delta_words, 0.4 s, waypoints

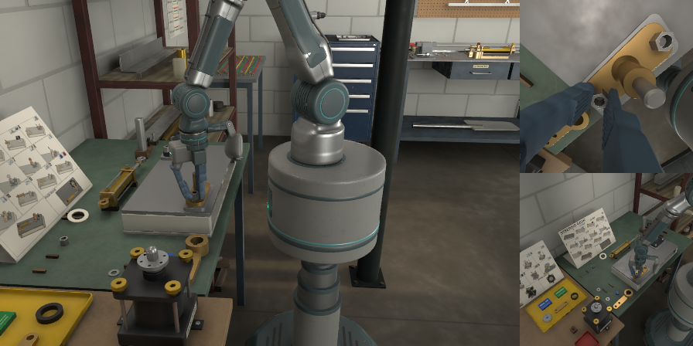R -162 513 1008, 1 100 1, 91 -1 42, 18. Base. Camera 1441, 0 41 91, 100 0 0

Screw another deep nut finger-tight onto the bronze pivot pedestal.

R near 6 cw 49 tipleft 1 close 18 B500500500
